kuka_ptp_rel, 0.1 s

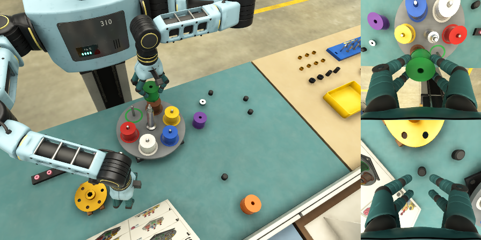R joints 86 20 -99 72 -91 79 82, 544 -85 57, 0 -1 -100, -87 50 0, 33, tips 19 -25 131, 19 24 131, -19 24 131, -19 -24 131. L joints 109 45 -90 138 -72 90 3, 289 108 209, 0 2 -100, 0 -100 -2, 35, tips 19 25 130, 19 -26 130, -19 -27 131, -19 26 130. Torso joints 730. Base. Camera 751 -51 783, -45 29 -84, 44 89 7

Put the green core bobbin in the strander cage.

R: GRIP(32.8)
L: PTP_REL {A1 -0.84, A2 -4.06, A3 -1.08, A4 -1.39, A5 -1.44, A6 -1.51, A7 2.20}
L: GRIP(19.8)
